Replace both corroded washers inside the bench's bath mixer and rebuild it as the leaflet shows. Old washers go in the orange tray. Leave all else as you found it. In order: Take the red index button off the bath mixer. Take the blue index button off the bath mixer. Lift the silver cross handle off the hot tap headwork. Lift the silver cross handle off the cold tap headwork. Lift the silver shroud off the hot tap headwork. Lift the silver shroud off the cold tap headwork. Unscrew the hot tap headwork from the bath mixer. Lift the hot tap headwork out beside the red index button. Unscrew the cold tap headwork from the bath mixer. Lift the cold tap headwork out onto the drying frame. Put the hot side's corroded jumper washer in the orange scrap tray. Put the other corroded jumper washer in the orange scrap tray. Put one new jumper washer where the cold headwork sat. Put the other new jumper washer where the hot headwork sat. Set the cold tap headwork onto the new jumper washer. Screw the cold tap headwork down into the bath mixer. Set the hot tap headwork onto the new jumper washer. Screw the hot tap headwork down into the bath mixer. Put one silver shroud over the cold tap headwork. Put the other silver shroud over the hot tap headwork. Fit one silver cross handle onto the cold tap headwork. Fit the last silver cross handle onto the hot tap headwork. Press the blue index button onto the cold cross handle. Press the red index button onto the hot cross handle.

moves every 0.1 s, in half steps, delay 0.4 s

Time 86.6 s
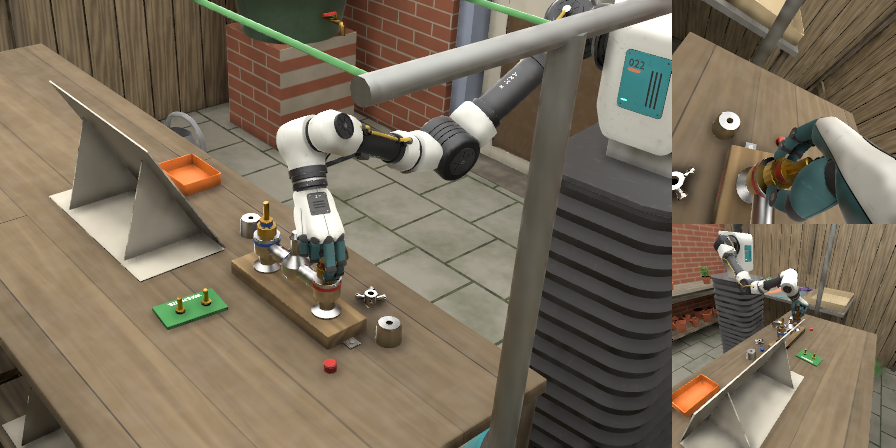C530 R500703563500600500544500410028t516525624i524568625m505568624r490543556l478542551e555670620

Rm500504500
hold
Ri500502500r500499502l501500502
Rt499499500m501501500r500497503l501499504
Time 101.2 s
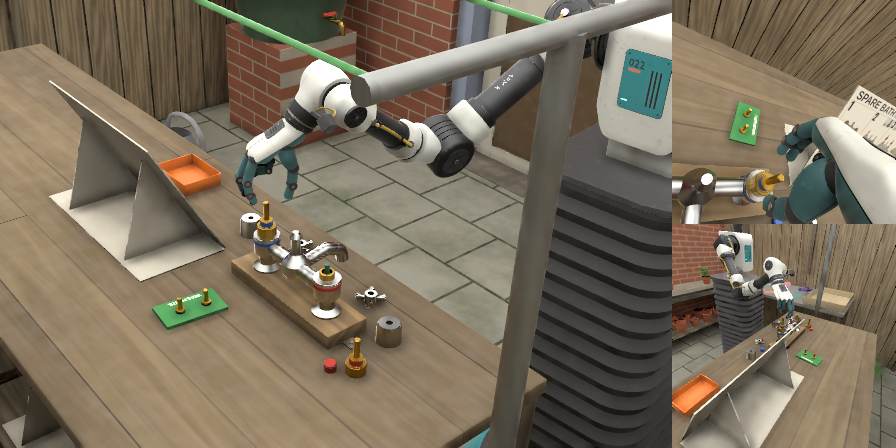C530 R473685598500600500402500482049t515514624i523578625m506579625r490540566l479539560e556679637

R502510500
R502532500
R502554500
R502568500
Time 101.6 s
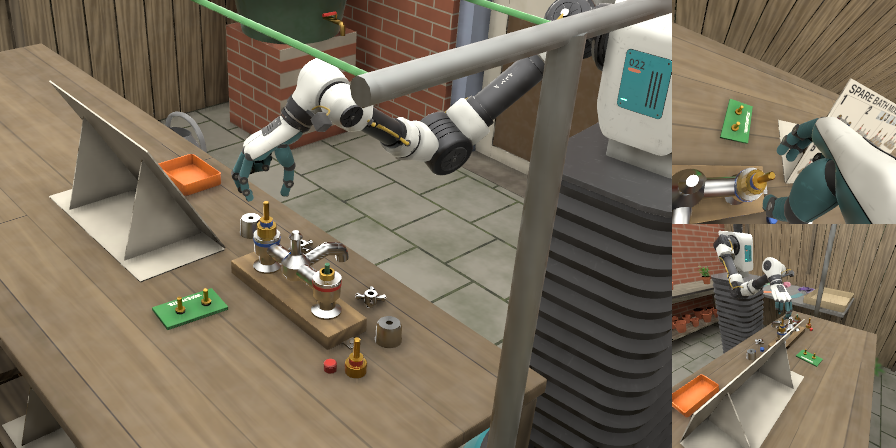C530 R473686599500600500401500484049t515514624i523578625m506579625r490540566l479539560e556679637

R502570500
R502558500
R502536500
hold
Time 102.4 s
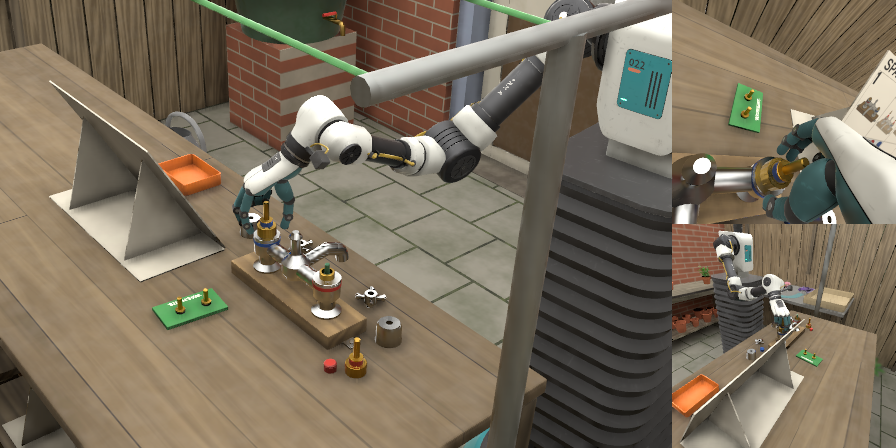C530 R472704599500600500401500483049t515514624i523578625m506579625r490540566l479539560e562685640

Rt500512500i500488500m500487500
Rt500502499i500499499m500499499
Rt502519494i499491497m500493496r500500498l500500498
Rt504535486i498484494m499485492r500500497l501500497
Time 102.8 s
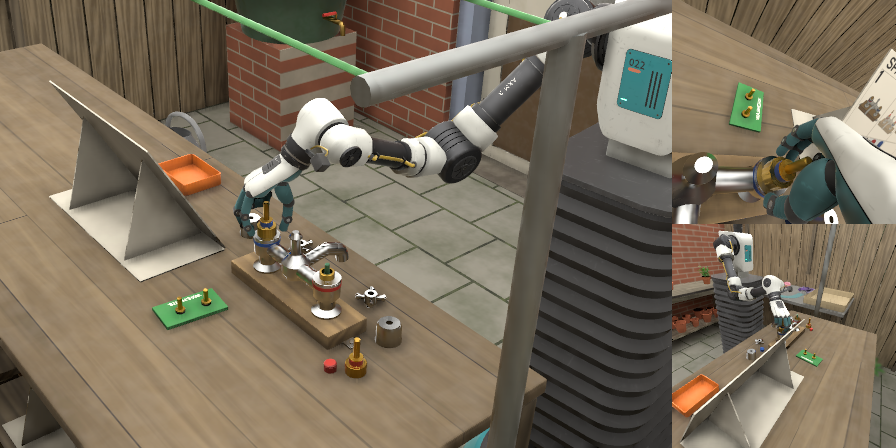C530 R472704599500600500401500483033t515523625i523570626m506570626r490540566l479539560e562685640

Rt505542481i497479493m499481491
R502496500r500500497l501501497
Rt506541482i497477493m500480492r500500497
Ri498477492l501500498
Rt506541481r500500497l500500498
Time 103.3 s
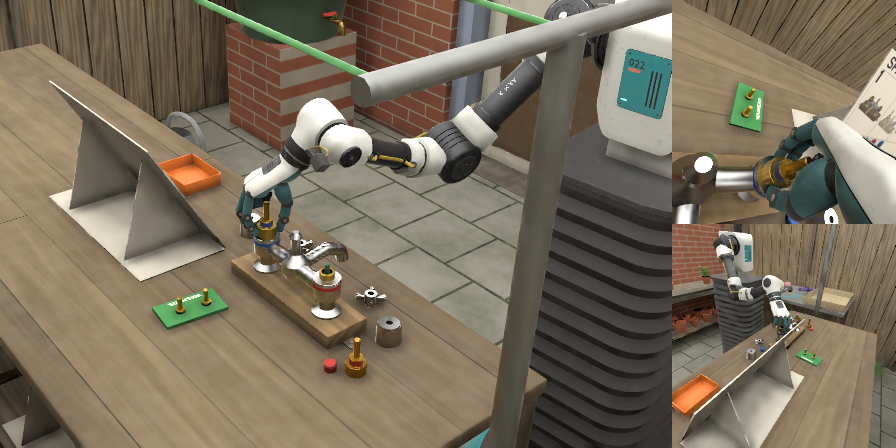C530 R473705599500600500401500483028t514525624i524569625m506568624r490540564l479539558e562685640

hold
Rr500501497l500500498
hold
Rt506541481r500501498l500501498
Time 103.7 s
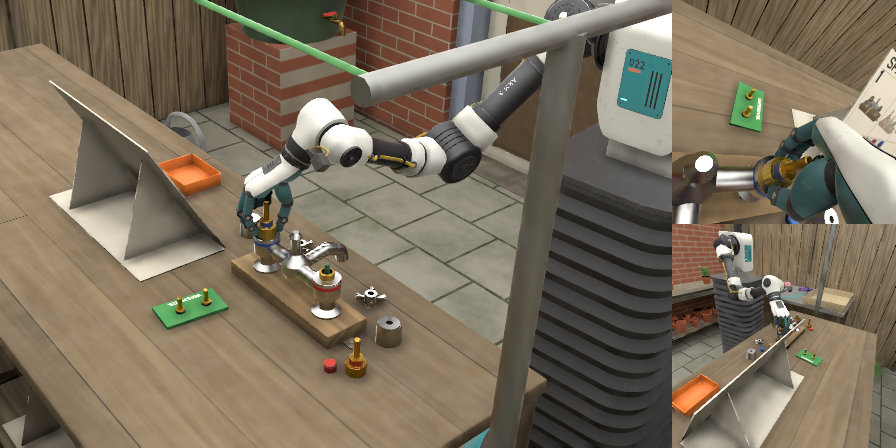C530 R472704599500600500401500483028t514525624i524569625m507568625r490540560l479540554e562685640

R502496498
hold
Rr500501499l500501499
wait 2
R502494496500488500500
R502494496500476500500
R502496496500468502500
R503496494500462502500
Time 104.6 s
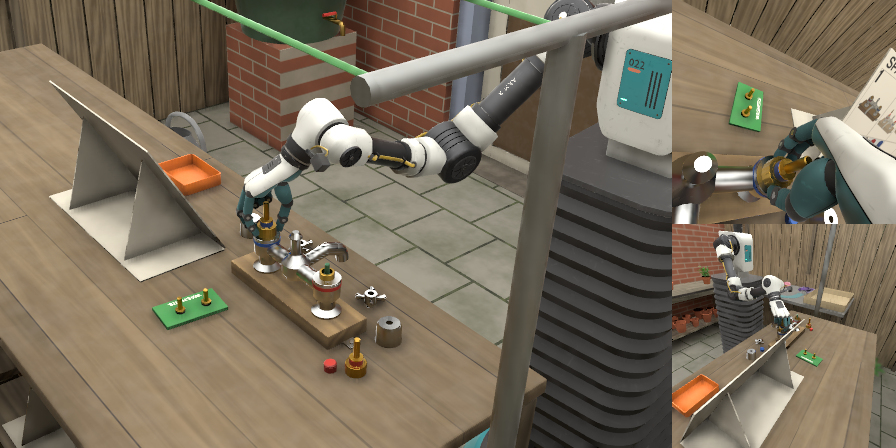C530 R473704599500600500401500483028t515526624i524569625m507568625r490542556l478542551e562685640

R505496493498460500500
R505496493498458500500
R507496491498456500500
R509496489498454500500t497541481i497476492m499484493r499501499
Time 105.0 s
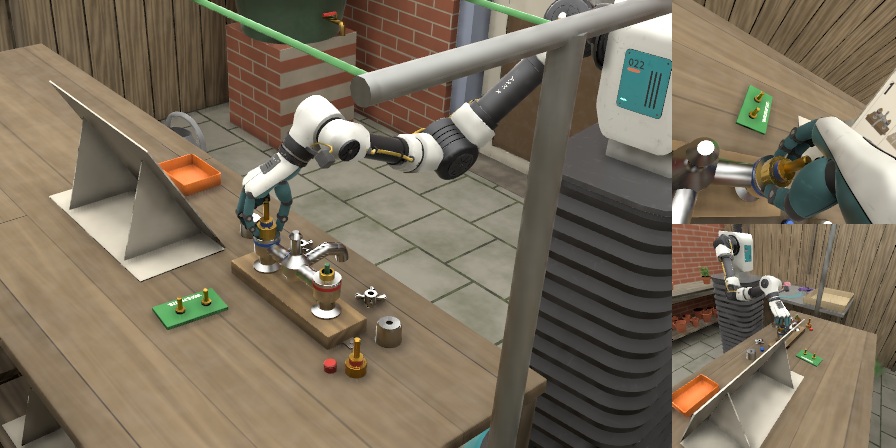C530 R472704599500600501407500464027t520525624i524569625m506566625r490542556l478542551e560684644

R509496489498454500500
R509496491498458500500t496541481i498476492
R509496491498472498500
hold
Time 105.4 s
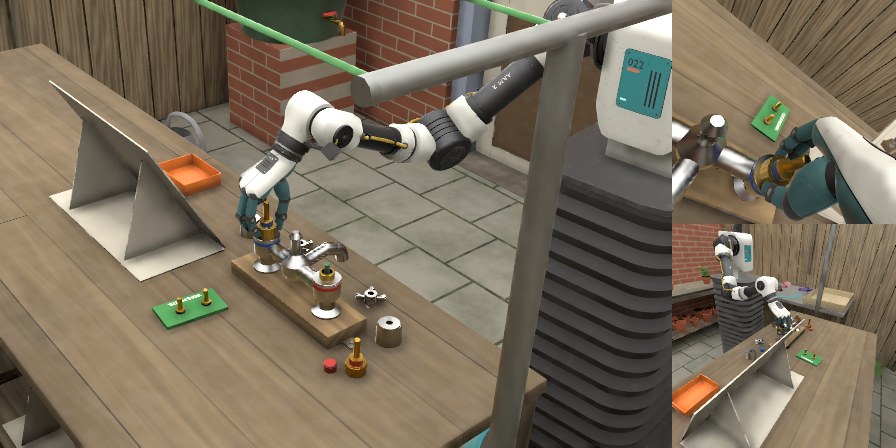C530 R472704599499600501421500439027t522526624i523570625m506565625r490542556l478542551e558682650

Rm501481491
hold
R504496496498496500500t504532489i499483495m500484494
R502496496500484500500t502511498i499494499m500494499
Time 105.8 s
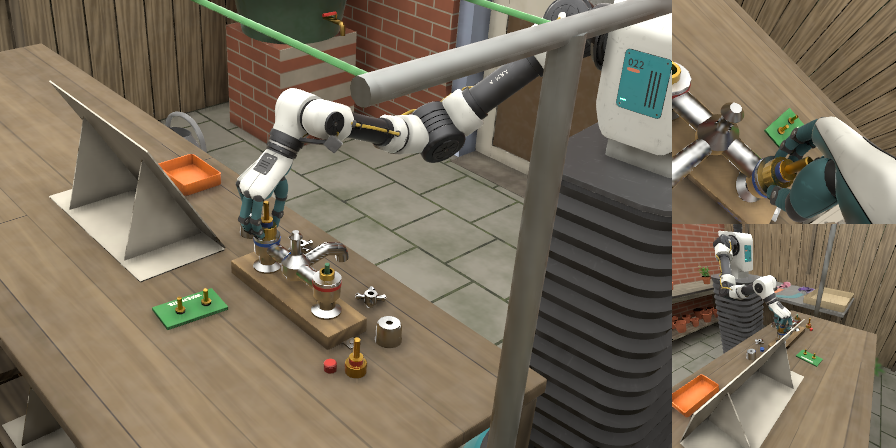C530 R473704599500600501434500425027t512526624i523568625m505568625r489543556l478542551e555679652

R502496498500466500500t501499500i499501500m499501500
R502496500500440500500
R502498500500422500500i500501500
R500498500500418500500t503504500i501499500m502499500r501497510l501497509
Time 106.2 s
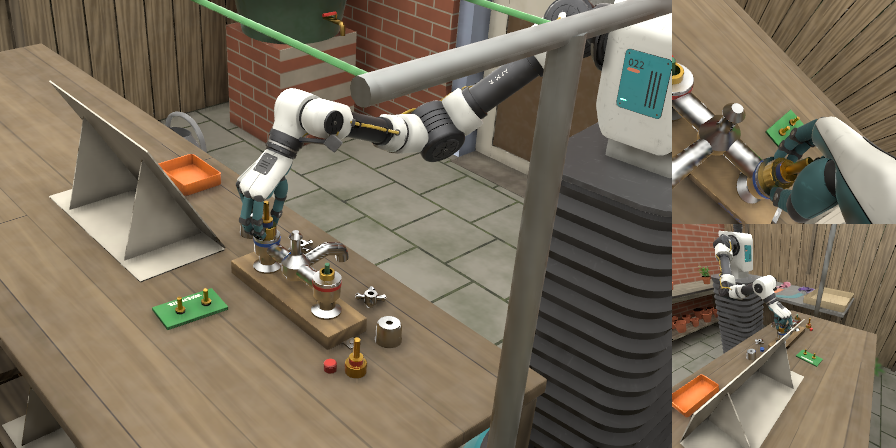C530 R473704598500600500438500422028t510524624i524568625m505568626r489543556l478542551e555679652

R500498500500422498500t503511499i500495499m502496499r501498509l501498508
R502498500500432500500t501505499i500498499m500498499r500500502l500500502
R504498498500444500500t498499500i499500500m499500500r499502494l500502495
R504496498500468500500t497497499i499503500m499503500r499501495l500501495
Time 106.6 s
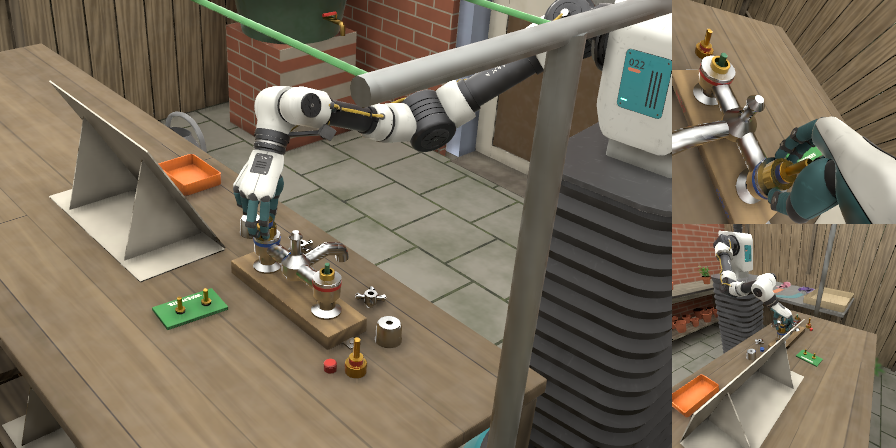C530 R472704598500600500482500402032t513522624i523570626m505569626r490542557l478541552e548670648

R504496500500502500500t498495500i499504500m499505500l500501498
R502500502502532500500r500500498l500501499
R504500502502554500500i500502500l500501499
R504498500500568502500t501500500i501501500m501501500r500500502l501499502
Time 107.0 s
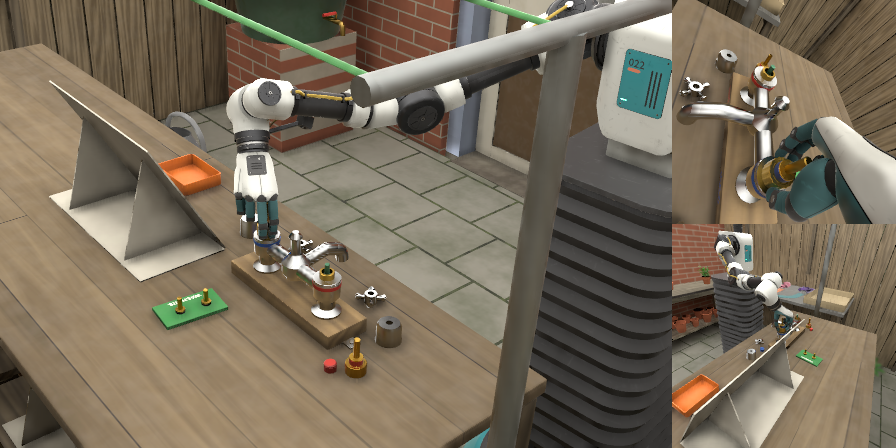C530 R472704598500600500520500402034t514521624i523571625m505570626r490542558l478541553e541655637

R504498498498574502500t502501500l500499503
R504500498498584500500i501500500r500499507l501498505
R504500498500594500500m501500500l501499504
R504500498500600500500t501500500r500500503l501499504
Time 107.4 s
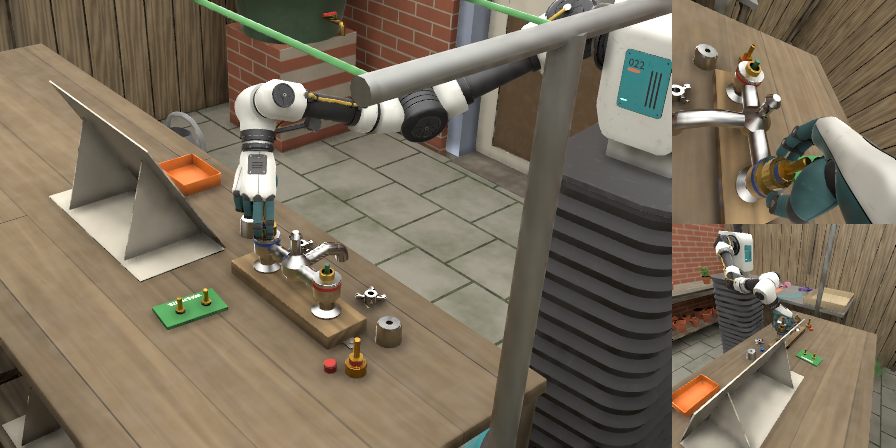C530 R472704599500600501487501401041t512518624i523574625m504574625r490542557l478541552e547668647

R502498498500604500500r500500502
R500498498500606500500r500500502
R502500498502606500500l500500501
R502500498502608500500
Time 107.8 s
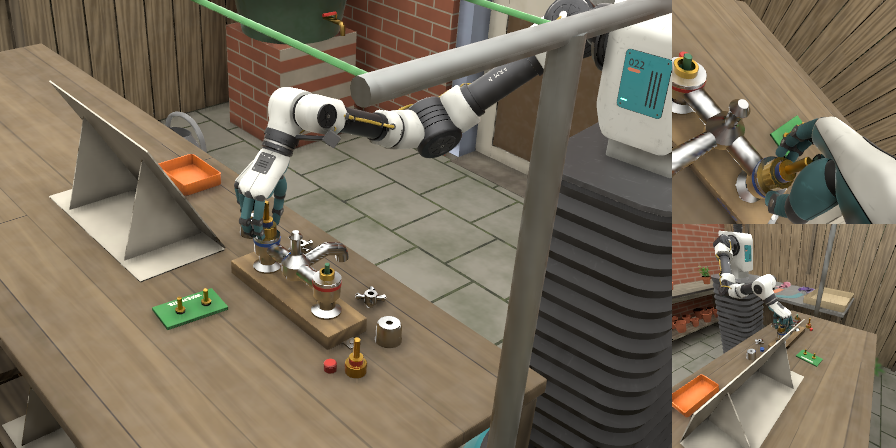C530 R473704599500600500430500429040t514519624i524574625m506574625r490541564l479539558e556680651

R502500498502606500500
R502498496502606500500r500499501
R502498496502606498500
R502498496502602498500
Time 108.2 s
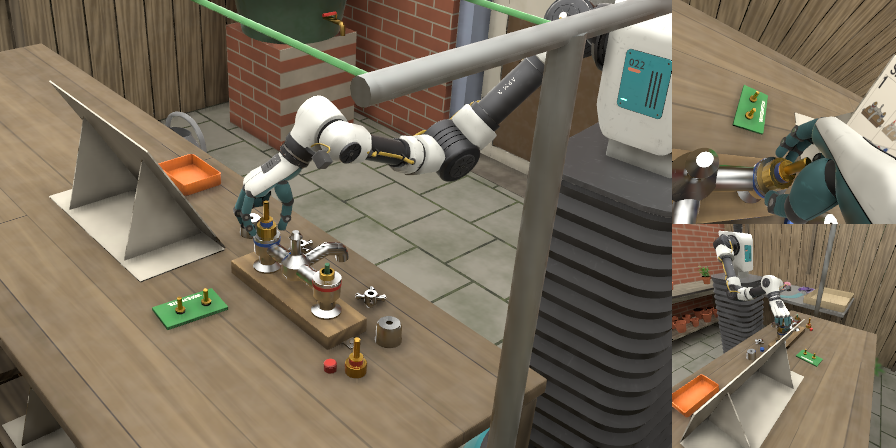C530 R472704599500600499400500507040t515519624i524574625m506574625r490541565l478539559e562685636

R504498498504596498500t500503500i500498500m500497500
R504498498504580498500t500505500i500495500m500495500
R504496500502560500500m500495500
R504496500500524500500t500505500i500495500m500496500
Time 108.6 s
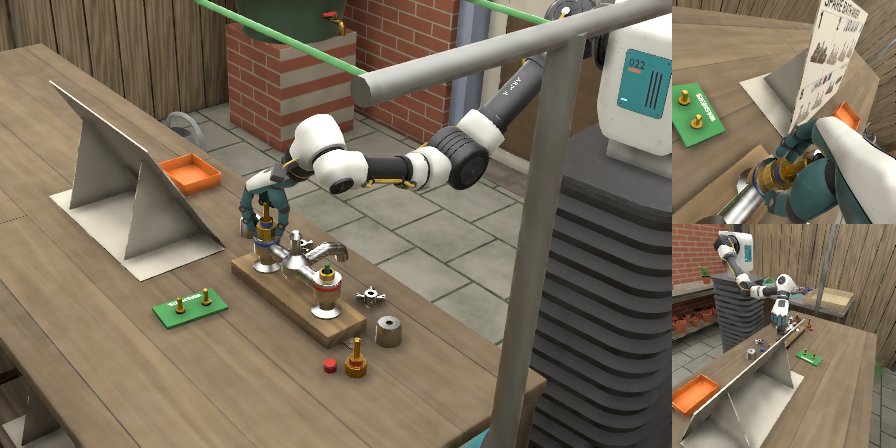C530 R472704598500600499431501572040t515519624i524574625m506574625r490540566l478539560e561676619

R504498500500484500500t501508498i499496499m500496498r500500499
R502498500500448500500t503523493i499489497m500489495r500500497l501500498
R502498498500422500500t503532488i498485495m500485493
R502498500500408500500t502530490m500486495r500500497l501500497
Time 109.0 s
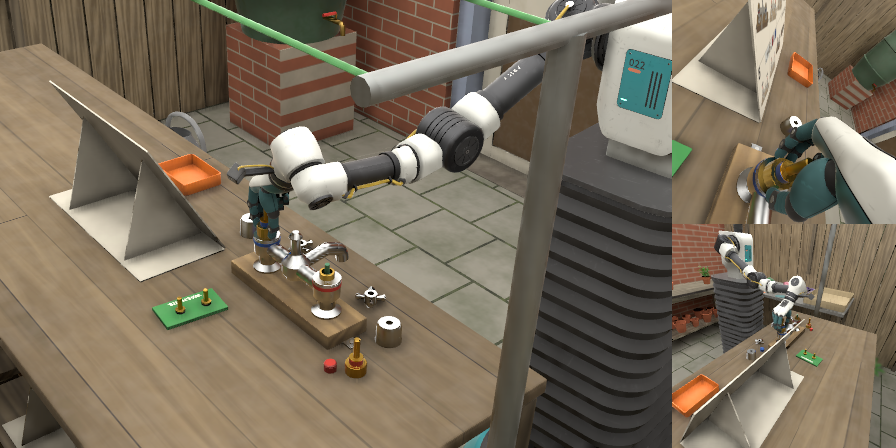C530 R472704598500600500458500591033t514523625i524570626m506570626r490540566l478539560e556663610

R502496500500402500500i498485496m499485495r500500497
R502496500500398500500t502528490i498486496m499486495r500500497l501500497
R502498500500394500500t502526492i498488497m500487496r500500497
R502498500498396500500t501523493i499489497m501490496r500500497l500500498
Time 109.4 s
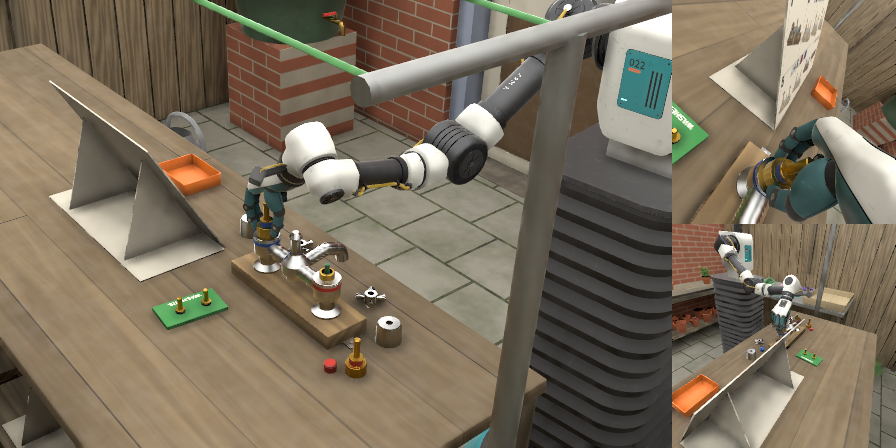C530 R473704598500600500420500560028t515525624i524569625m506569625r490540564l479539557e561677620

R502498500498396500500t500520494i499490498m501491497r500501497l500500498
R502498500498394500500t500518495i499492498m500492497l500500498
R502498500498396500500t500516496m500492498r500501498l500501498
R502498500498396500500t499515496i499493498m500493498r500501498
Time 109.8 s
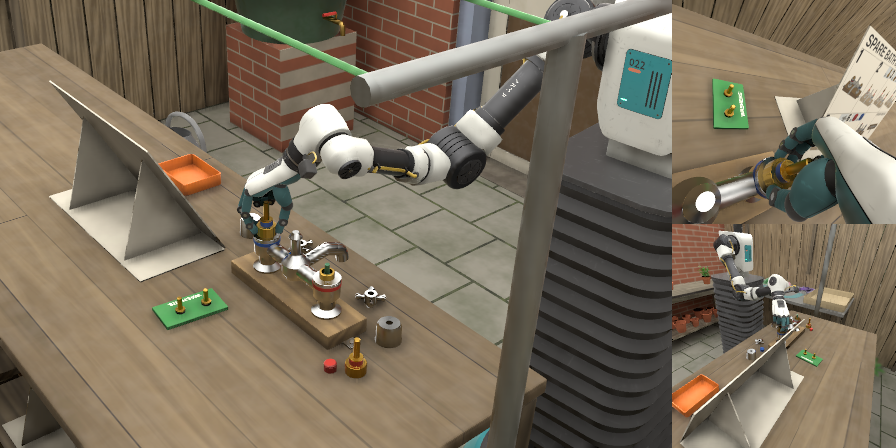C530 R473704598500600501400500491028t516525624i524569625m506568625r490540560l479539554e562685637

R500498500498398498500l500501499
R500498500498404498500r500501499l500501499
R500498500498412498500t500518495i499492498m500491497r500502499
R500498500500418500500t500517495m500492497r500501499
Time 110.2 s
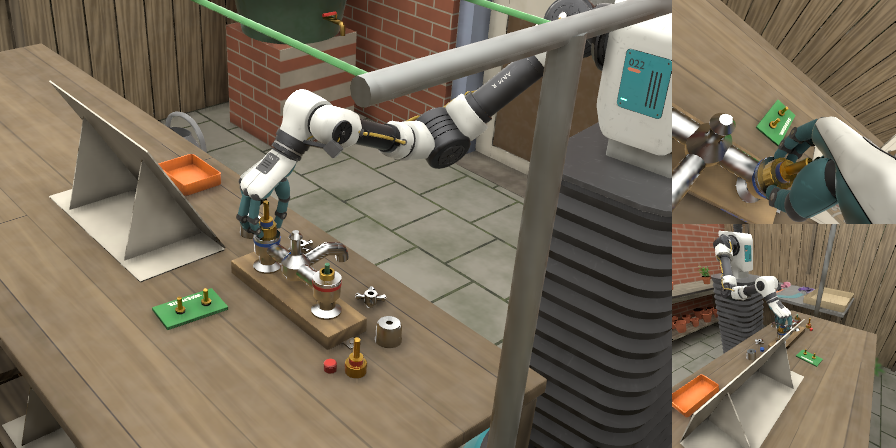C530 R473704599499600501434500425029t515525624i524569625m506569625r490541557l479540552e555679651

R500498500500428500500t500508498i499496499m500496499
R502496498500442498500t499499500i500501500m500501500r500499501
R504496498500464498500t499497500i500502500m500503500
R504496498500484498500t498496500i500504500m500505500
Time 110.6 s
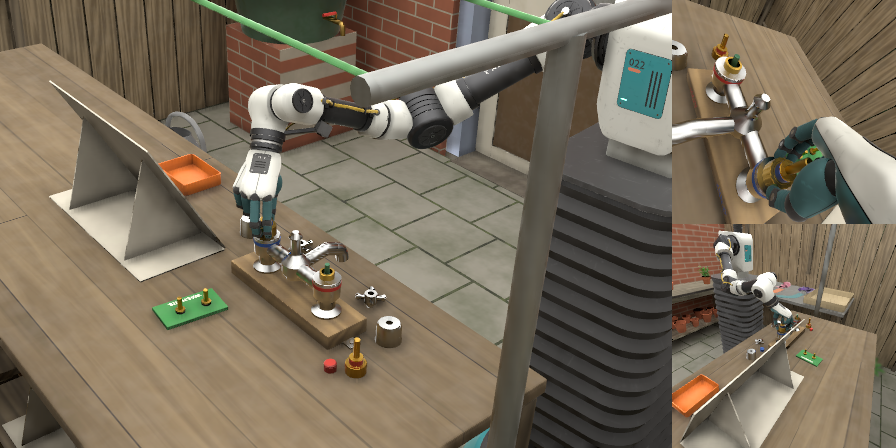C530 R472704599499600501499501400029t516525624i525569625m506568625r490542556l478541551e546667646

R504498500
Ri500502500m500503500l500499501
Rr500499504l501498503
Rt500499500i499500500l501498505
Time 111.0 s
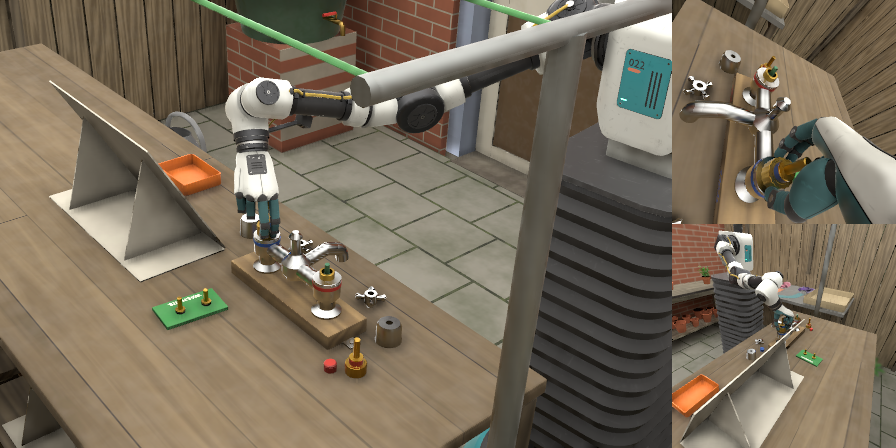C530 R472704598499600500521500402035t516522624i525571625m506571625r490541557l478541551e541656637

Ri499501500
Rr499501504
R506500501r499500504l500500502
Rr500501503
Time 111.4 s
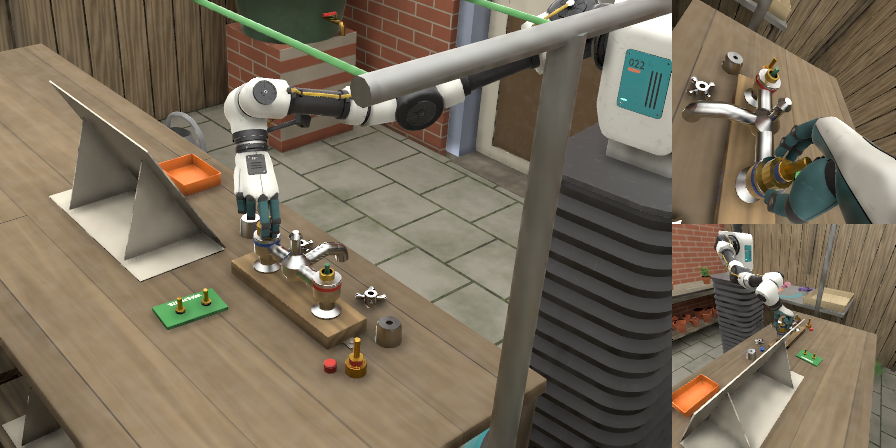C530 R472704599500600500521500402039t515520624i524573625m506574625r491540560l479539554e541655636

Rr500500502l500500502
Rr500500502l500500502
hold
R502498500500506500500
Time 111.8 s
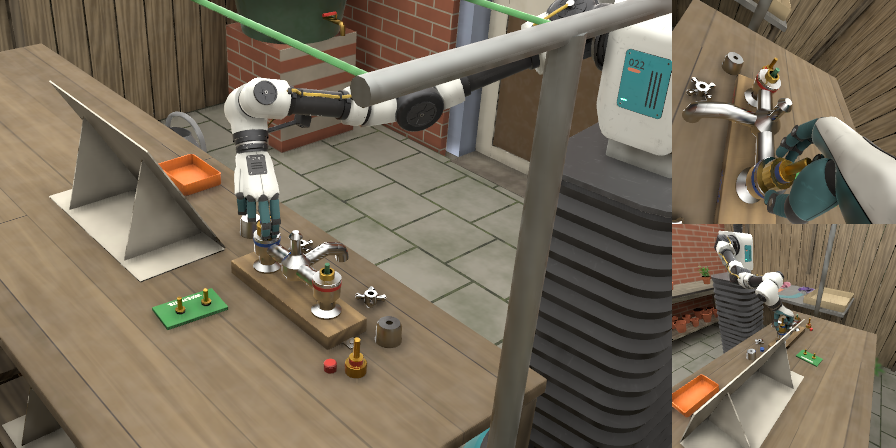C530 R473704599500600500521500402040t515519624i524574625m506574625r490541564l479539557e542656637

R502498500500522500500
R502498500500542500500
R504500500500562500500
R504498500500576502500
R506498499500584502500
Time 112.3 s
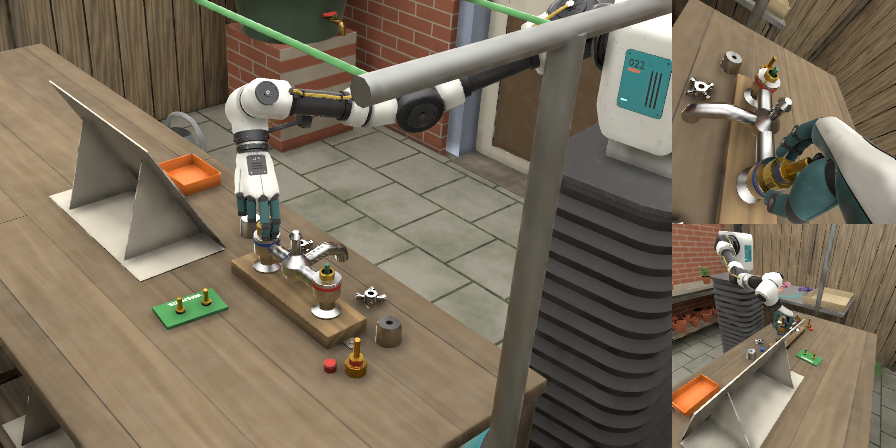C530 R472704599500600500515500401040t515519624i524574625m506574625r490541566l478539559e542659639

R504498498498592500500
R502500496498598500500
R502498496500602500500
R502498498500604500500
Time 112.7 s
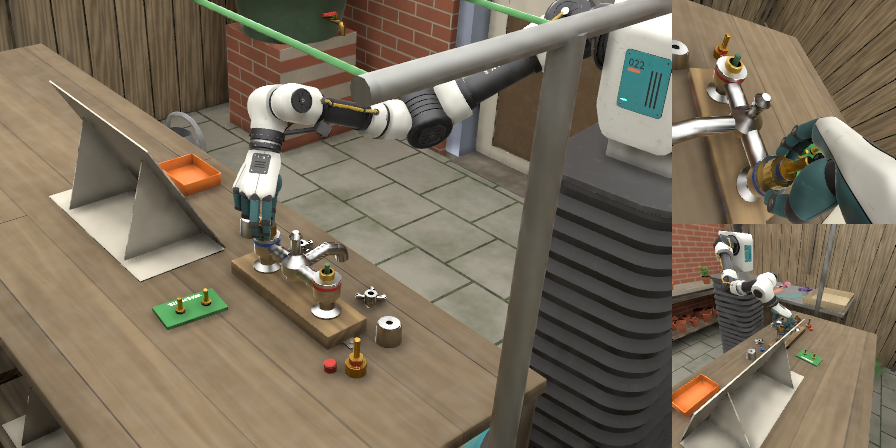C530 R473704599500600501465501406040t515519624i524574625m506574625r490541566l478539559e551673651

R502500498500606500500
R502500498502606500500
R502500498502604500500
R502498496502604500500
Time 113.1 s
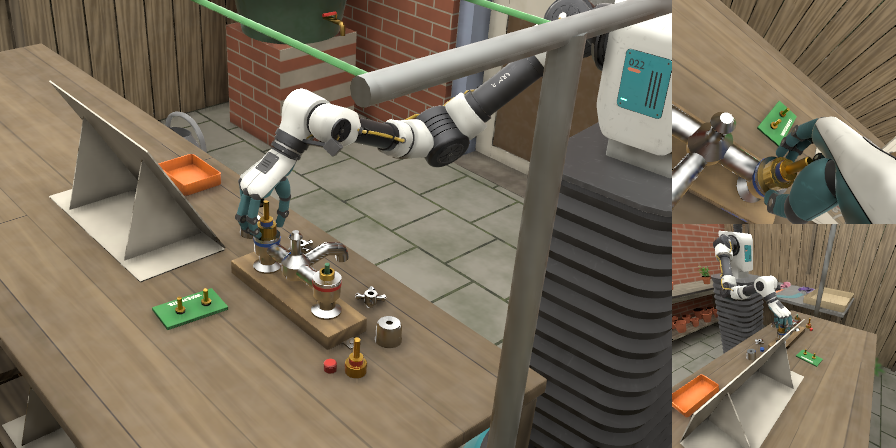C530 R473704599500600499412500453040t515519624i524574625m506574625r490541566l478539559e559683647

R502498496502604498500
R502498496502602498500
R502498498502598498500
R504498498502588498500t500504500i500496500m500495500
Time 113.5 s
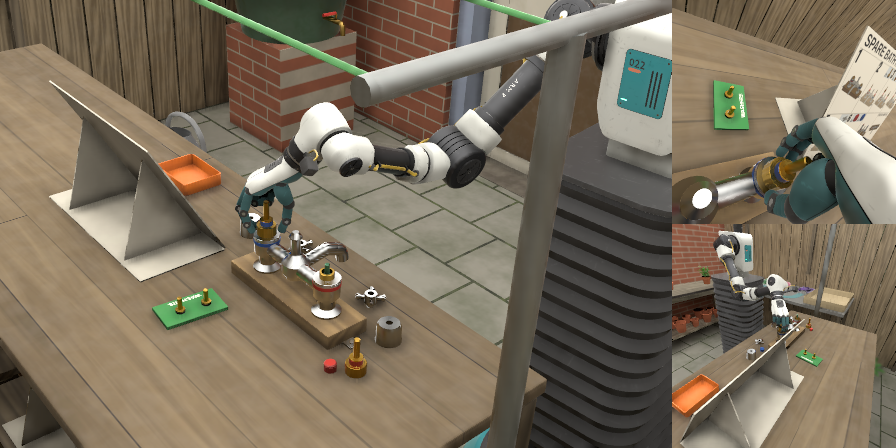C530 R473704599500600499403500526040t515519624i524574625m506574625r490541566l478539559e563683630

R504496498502570500500
R504498500502544500500t500504500i500496500
R504498500502504500500t500503500i500496500m500499500
R504498500500464498500t500508499m500496499r500500499
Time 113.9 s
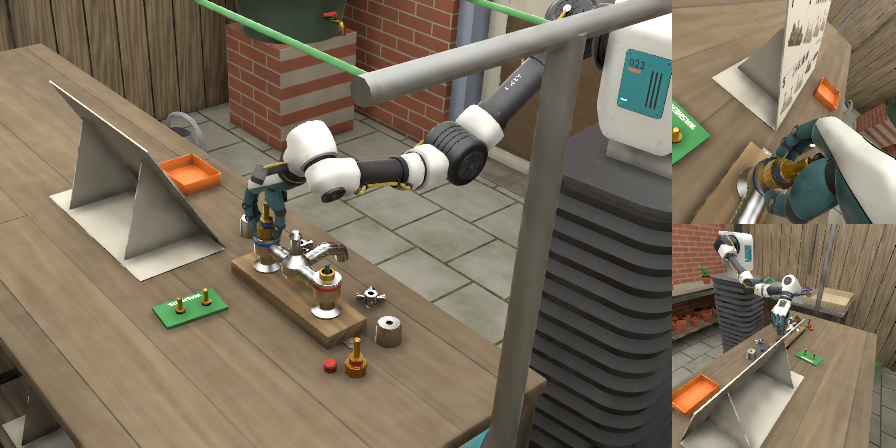C530 R472704598500600499443501582039t515520624i524574625m506573625r490541566l478539559e558670614

R504498500500434498500t502523494i499490498m499489496r500500497l501501498
R502498500500416500500t503535487i498483495m499482493
R502498500500404502500r500500497l501501497
R502498500500400500500t502529490m500485495r500500497
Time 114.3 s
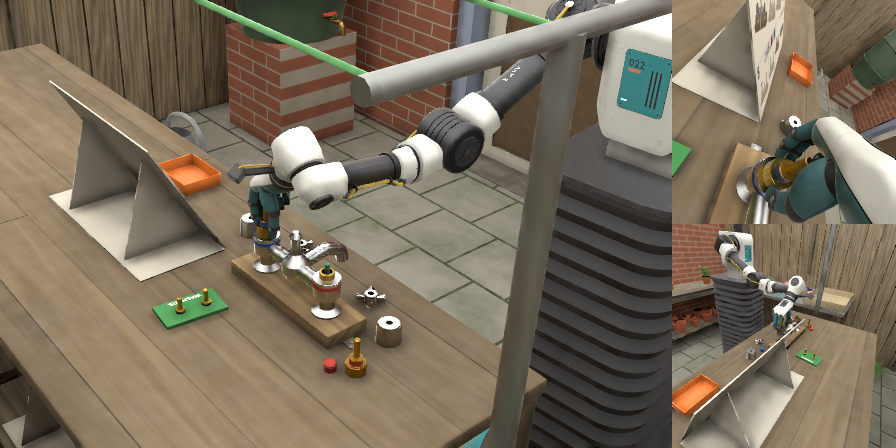C530 R473704598500600500444500583031t516524624i524570625m506570625r490541566l478539559e557668612

R502498500500398500500t501524493i499487497m500488496l500500498
R502498500498396500500r500500497l500500498
R502498500498394500500t501518495i499491498m500491497l500500498
R502498498500394500500t500516495r500501497l500501498
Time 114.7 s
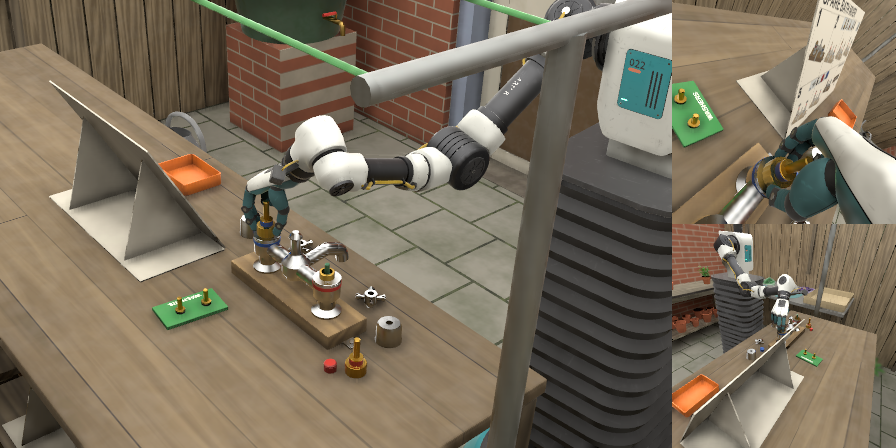C530 R473704599500600500407500537028t516526624i523570625m506568625r490541562l479540556e563682626

R502498498500394500500t500516496m500492498l500501498
R502498498498394498500t500515496i499491498r500501497l500501498
R504498500498398498500t501516496l500501498
R504498500498400498500t501517496r500501498
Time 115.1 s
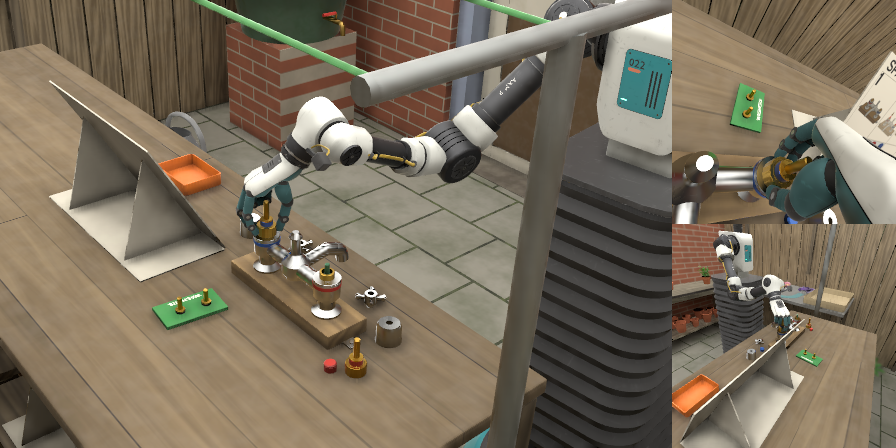C530 R473704599500600501407500464029t516525624i524570625m506568625r490541559l479540554e560684644

R502498500498406500500m500491497
R502498500498414498500r500501499
R502498500500422498500t501511497i499494498m500494498
R504498498500436500500t500503500i500499500m500499500
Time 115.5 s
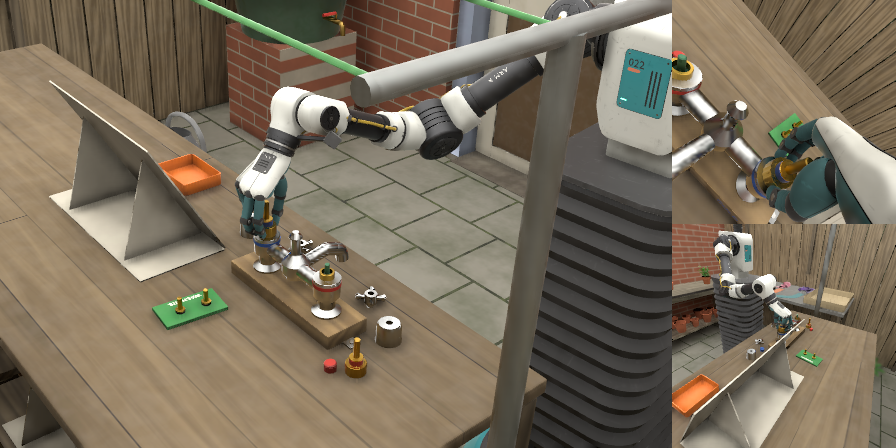C530 R472704599500600501456501410029t515525624i524570625m506569625r490542556l478542551e552675652

R504498498500458500500t499498500i500502500m500502500r500499500
R504498500500498500500t499497500i500504500m500504500
R504498500500534500500t500496500i500505500m500505500
R504498502502560500500i500503500
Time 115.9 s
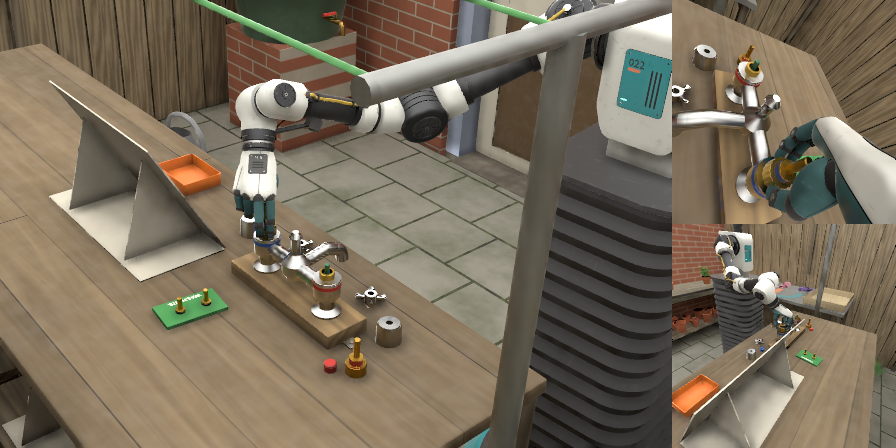C530 R472704599500600500510500401030t516524624i523569625m506568625r490543556l478542551e543661641

R504498500500574500500m500503500r500499502l500499501
R504500498500584502500r500499504l501497503
R504498498500592502500r500499507l501498505
R502498498500600500500l500499503
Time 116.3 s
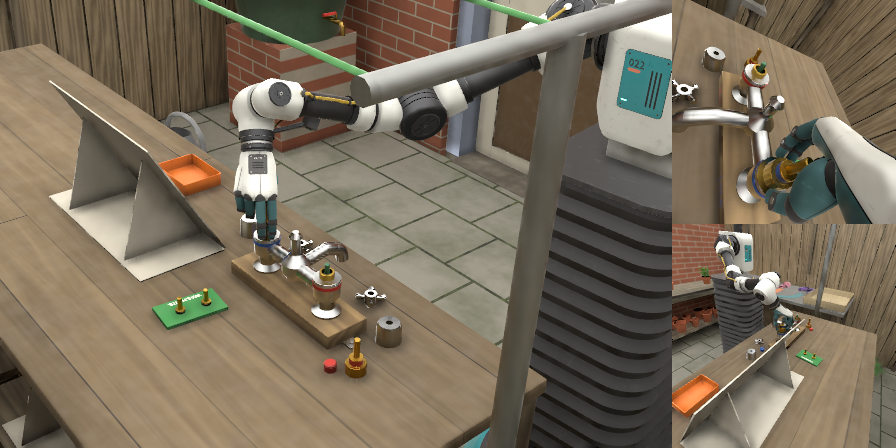C530 R472704599500600501494501400039t515520624i524574625m506573626r490542556l478542551e546666645

R502498498498602500500r500500504l500500502
R502500498500604502500l500500502
R502500498502604500500r500500502
R502500496502606500500r500500502
